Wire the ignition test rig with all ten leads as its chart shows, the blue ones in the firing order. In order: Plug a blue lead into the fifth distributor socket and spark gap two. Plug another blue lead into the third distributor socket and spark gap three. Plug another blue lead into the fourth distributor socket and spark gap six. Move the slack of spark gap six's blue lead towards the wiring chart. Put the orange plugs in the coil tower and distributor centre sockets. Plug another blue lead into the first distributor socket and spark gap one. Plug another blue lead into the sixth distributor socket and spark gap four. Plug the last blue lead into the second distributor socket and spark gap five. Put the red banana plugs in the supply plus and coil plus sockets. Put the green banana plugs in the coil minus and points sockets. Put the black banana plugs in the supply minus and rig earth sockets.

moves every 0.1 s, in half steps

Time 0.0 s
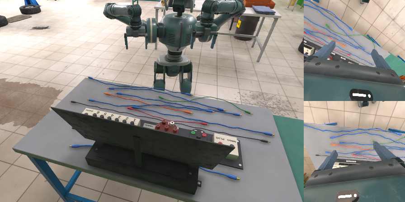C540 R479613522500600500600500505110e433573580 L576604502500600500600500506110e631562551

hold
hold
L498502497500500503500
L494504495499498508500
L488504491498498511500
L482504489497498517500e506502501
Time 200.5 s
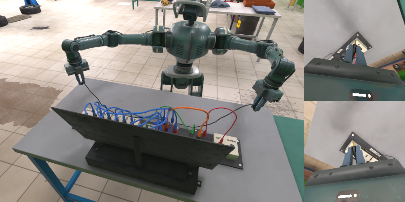C540 R404638459501600498585500553012e440599523 L625638407484599495532500405012e657596480

R499484481474520485500 L473482473493470520500
R499484481474520485500 L474482472491468519500
R500484480472520486500 L474482472490468517500
R500484480472520488500 L474482472489470518500e507496502
R497488480472520488500 L477486472489472518500e509496506
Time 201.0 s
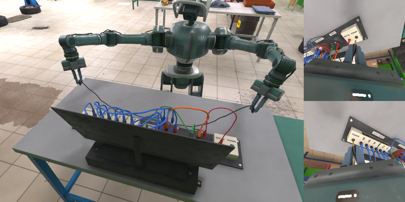C540 R404633453511595471593500536012e438601529 L617633399471593479558500419012e657596480

R499498476470518490500 L476498471486474518500
R502512472470516490500 L473514470485478516500
R505532466471510491500 L472538468483484517500
R509554461471506491500 L471562467483492520500
R511570457471502491500 L470580465481496521500
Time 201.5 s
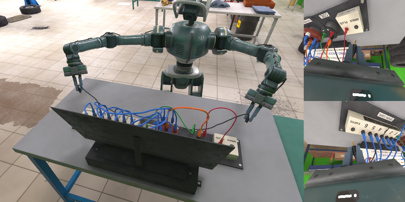C540 R405641444515582445597500525012e434608538 L610643391460583461570500429012e661603481

R512578459474500492500 L468590466480498520500
R512578462478500494500 L470588472482500516500
R510572466482500496500e501514494 L475578476487500512500e491546494
R508560474488500497500 L481566481492500509500
R505544484492500499500 L488550487495500506500
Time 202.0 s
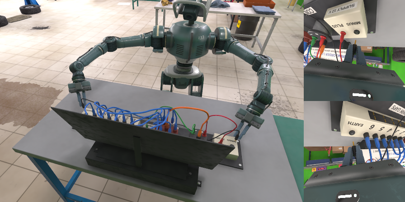C540 R407659435518572432597500525012e434613538 L603663384451572451570500429012e660618480

R503532490 L494532492
R501518494 L495518496
R502508499
L500502500
R500500500
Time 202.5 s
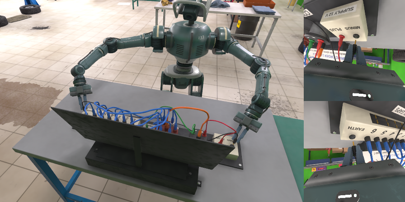C540 R408663434518571431597500525012e434615536 L602668383450571450571500429012e658621479

hold
hold
hold
R501504502 L500502500
R500508503 L497506500
R500512503 L497512500
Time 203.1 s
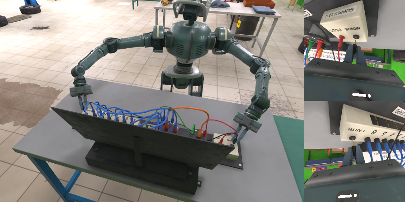C540 R408665434518571431597500525012e434615537 L602669383450571450570500429012e658621479

R498514501 L497516500
R498518501 L500518500
R500518500 L500518500
R500518500 L500518500
R500516500 L500516500
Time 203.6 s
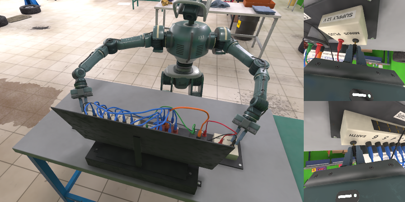C540 R407669434518570431597500525012e435616536 L602672383449570450571500429012e657623479

R500512500 L500516500
hold
hold
R500518500 L500522500
R500530503 L500534500
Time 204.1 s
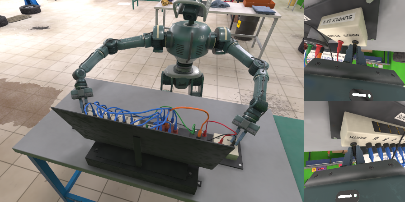C540 R407670434517570430597501525012e435617536 L602673383449569449571500429012e657624480

R500536503 L501540502
R500538503 L501546502
R500540503507498500500 L502546503
R499536506 L502540503
R500518503 L501520502
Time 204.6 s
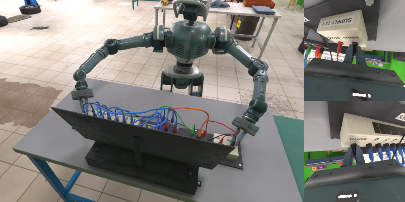C540 R407670435518568429597500525012e435618536 L602675383448568448571500429012e657626480

R500502500 L500502500
R500498500 L500498500
hold
hold
R501498502501500502510 L498498501500500500510
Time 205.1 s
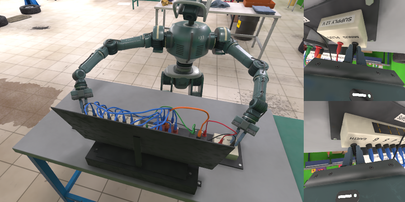C540 R407670434518570431597500526012e435617536 L602675383450571450571500429012e657625480

hold
hold
hold
R499500498
hold
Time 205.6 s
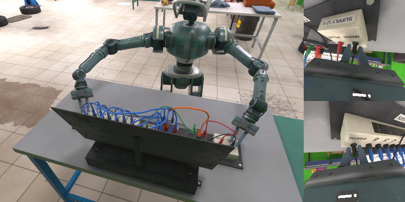C540 R407670434518571432597500526022e435617536 L601674383450571450571500429022e657625480

hold
hold
R499494506 L505494504
R498488511 L509488508e515484504
R495476521 L516476515
R491468529 L523468521
